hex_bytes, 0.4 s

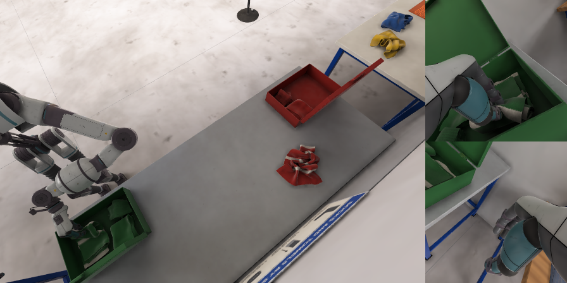R -1060 998 -141, -8 99 7, 74 11 -67, 56, tips 21 20 154, 30 96 155, 6 96 154. L -765 1090 17, 19 95 -24, -56 31 77, 2, tips 14 -39 154, 30 -59 154, 6 -65 157. Base. Camera 1988, -6 90 42, 100 7 0

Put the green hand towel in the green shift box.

80080080080080080087B80080080080080080080080080080086D84978380A800FF0800800800800800800800800800800800800
